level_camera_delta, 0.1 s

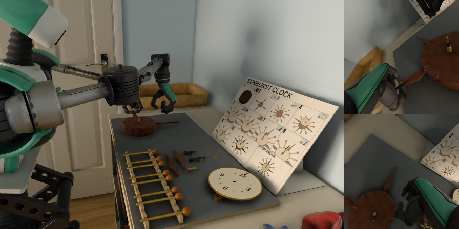R -50 347 977, -49 87 -7, 86 50 11, 8, tips 18 31 106, 18 63 108, 6 44 74, -10 40 66, -21 39 59. L -179 424 1144, 10 99 3, -94 11 -31, 0, tips 18 -37 106, 19 -54 108, 7 -45 63, -10 -43 56, -22 -42 51. Base. Camera 457, 1 34 94, 100 -3 0

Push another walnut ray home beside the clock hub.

R500500500500500500501i500499500m500500500r500500500l500500500 L501500498500500500500t502484490i504515488m500500500r500500500l501501501 B500500500
